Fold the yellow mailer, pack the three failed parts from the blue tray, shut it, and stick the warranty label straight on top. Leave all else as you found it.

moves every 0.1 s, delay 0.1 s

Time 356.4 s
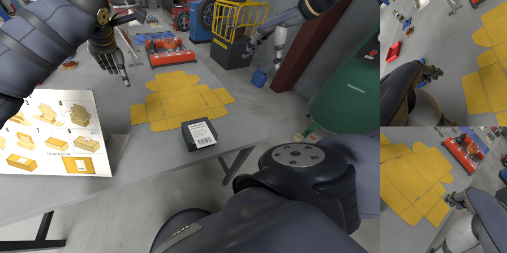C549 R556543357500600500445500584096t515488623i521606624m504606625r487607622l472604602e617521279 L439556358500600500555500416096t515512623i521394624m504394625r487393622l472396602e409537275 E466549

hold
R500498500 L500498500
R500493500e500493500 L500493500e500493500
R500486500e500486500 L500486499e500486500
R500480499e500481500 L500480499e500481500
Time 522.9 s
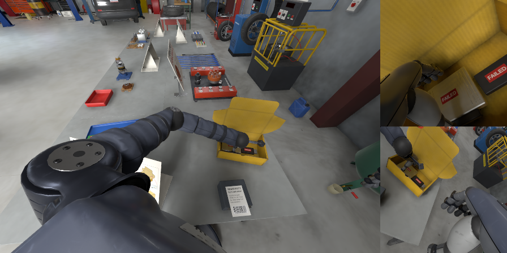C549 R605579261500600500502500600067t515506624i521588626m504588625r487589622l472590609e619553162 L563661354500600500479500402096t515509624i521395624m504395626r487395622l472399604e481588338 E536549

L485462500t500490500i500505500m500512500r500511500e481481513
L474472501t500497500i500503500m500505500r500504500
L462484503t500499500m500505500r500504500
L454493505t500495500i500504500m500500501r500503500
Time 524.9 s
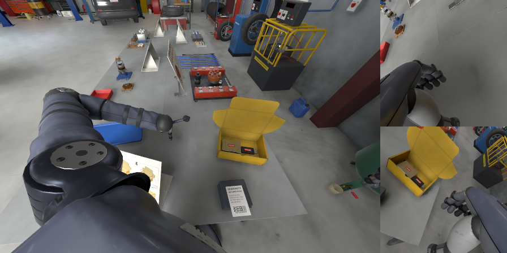C549 R605579261500600500502500600067t515506624i521588626m504588625r487589622l472590609e619553162 L467644363503600501534500406068t515494625i521412625m504412625r487411622l473410609e401563328 E536549

L448501505500483500500
L448501504501483500500
L447501504501483500500
L447501504500483500500
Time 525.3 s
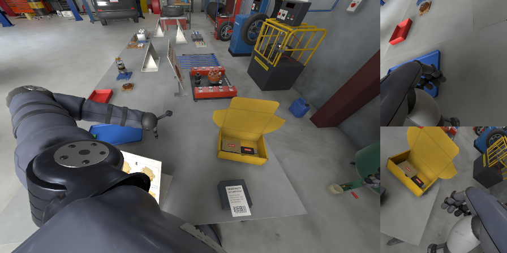C549 R605579261500600500502500600067t515506624i521588626m504588625r487589622l472590609e619553162 L444644365503600502557500418068t515494625i521412625m504412625r487411622l473410609e391556319 E536549

L448501504500483499500
L448501504501483499500e488489482
L448501504501483500500
L448501504500483500500
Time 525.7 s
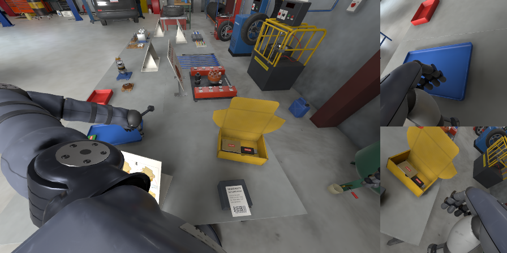C549 R605579261500600500502500600067t515506624i521588626m504588625r487589622l472590609e619553162 L421645367503600504576500435068t515494625i521412625m504412625r487411622l473410609e385549311 E536549

L447501504500483500500
L448501505501483500500
L448501504501483500500
L448501504501483500500
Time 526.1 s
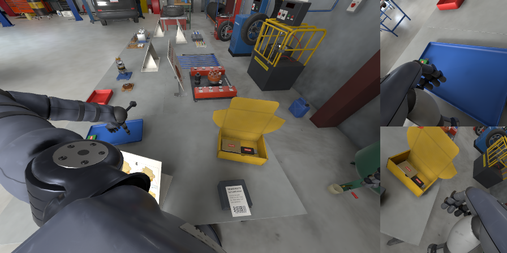C549 R605579261500600500502500600067t515506624i521588626m504588625r487589622l472590609e619553162 L398645369503600505590500457068t515494625i521412625m504412625r487411622l473410609e383546306 E536549

L447500504501483501500
L448500504501483501500
L448501504501483500500e500505501
L448501504500483500500
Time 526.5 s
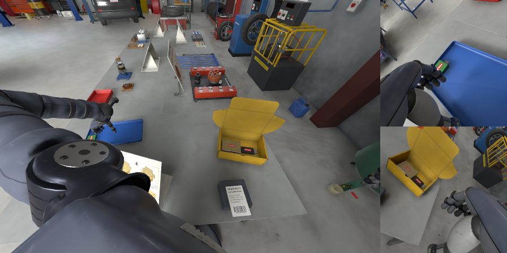C549 R605579261500600500502500600067t515506624i521588626m504588625r487589622l472590609e619553162 L375646371501600507598500482068t515494625i521412625m504412625r487411622l473410609e382545305 E536549

L448501504500483500500
L448501504501483501500
L448501504501483501500
L452501504501484501500
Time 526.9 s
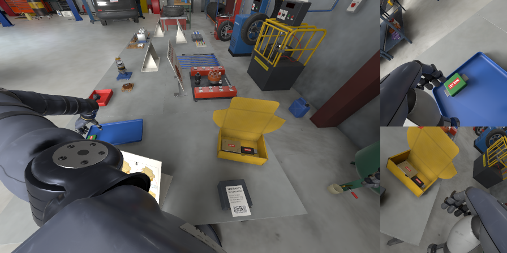C549 R605579261500600500502500600067t515506624i521588626m504588625r487589622l472590609e619553162 L352646373500600508600500508068t515494625i521412625m504412625r487411622l473410609e384548308 E536549

L470500503501490501500
hold
hold
hold
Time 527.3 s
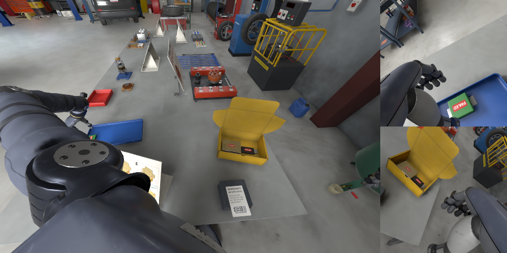C549 R605579261500600500502500600067t515506624i521588626m504588625r487589622l472590609e619553161 L338647375498600509597500523068t515494625i521411625m504412625r487411622l473410609e387553314 E536549

L500499500500500500500
hold
L500511500
L500530500
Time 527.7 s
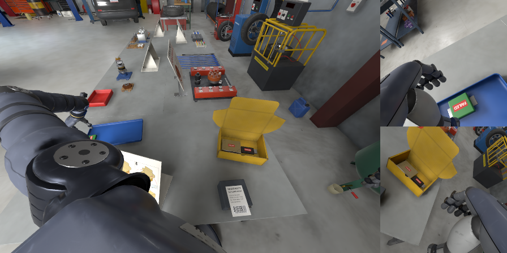C549 R605579261500600500502500600067t515506624i521588626m504588625r487589622l472590609e619553162 L338646375498600509597500523068t515494625i521411625m504412625r487411622l473410609e387553314 E536549

L500541500
L501540501
L500532500
L500522499
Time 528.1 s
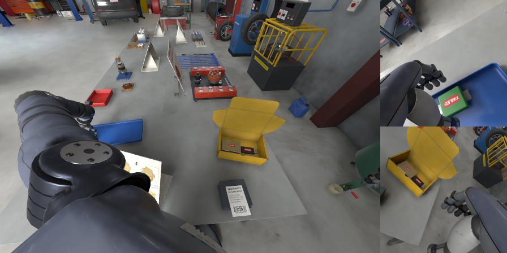C549 R605579261500600500502500600067t515506624i521588626m504588625r487589622l472590609e619553162 L338661375498600509597500523068t515494625i521411625m504412625r487411622l473410609e394562321 E536549

L501512499
L505506501
L507506502
L508506503m499500501
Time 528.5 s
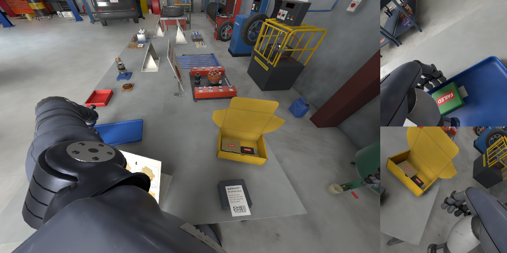C549 R605579262500600500502500600067t515506624i521588626m504588625r487589622l472590609e618553162 L338667375497600509597501523068t515494625i521411625m505411624r487411622l473410609e396568325 E536549

L509505503
L510505503m499503502
L509508502m499506502
L505511501m500505501
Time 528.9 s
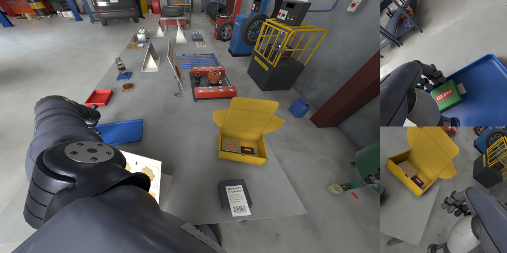C549 R605579262500600500502500600067t515506624i521588626m504588625r487589622l472590609e619553162 L341667376496600508597502523070t515494625i521411625m504408625r487411622l473410609e397567325 E536549

L503511501t500497500i500504500m500501500r500504500l499503500
L504511501t500489500i500512500m500499500r500512500l499511500
Li500512500m500499500r500512500
Lt500490500i499512500r500512500
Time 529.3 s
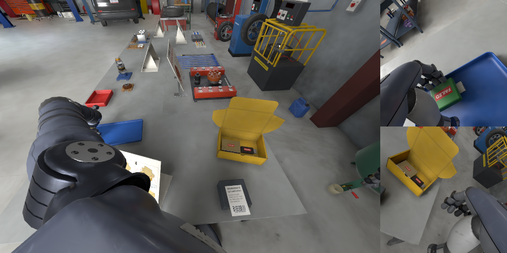C549 R605579262500600500502500600067t515506624i521588626m504588625r487589622l472590609e618553163 L340668376495600508597503523065t515491625i522414625m504409625r488413621l473415610e397568326 E536549

Lt500498500i499502500m500502500r500503500l500497499
Lt501484497i499509499m500508499r500502500l500498500
Lt503469491i499518497m500513499r500504500l500499500
Lt505458483i499527494m500516497r500506500l500503500
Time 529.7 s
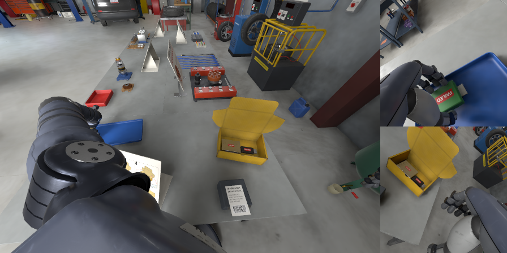C549 R605579262500600500502500600067t515506624i521588626m504588625r487589622l472590609e618553163 L340668376495600508597503523050t515481624i521420625m504413625r488420621l472419609e397568326 E536549

Lt504468486m500513498l500504500
Lt503470487
Lt503473489i499523495m500509499
Lt502478492i500520497m500507500r500504500
Lt501484494i500516497m500505500
Lt501488496i500514498m500504500r500503500
